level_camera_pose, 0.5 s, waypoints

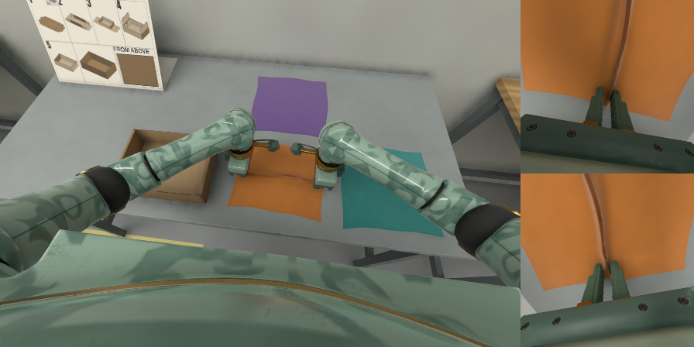R 169 607 280, 0 100 -1, 16 1 99, 12. L -49 607 318, 1 100 1, -17 1 -98, 12. Base. Head 7 63. Camera 1401, 0 89 45, 100 0 0
R542652320500600499516501599012 L488652330501600501483501402012 B500500500 E500500

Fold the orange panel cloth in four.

R543652320500600499516501599002 L488652330501600501483501402008
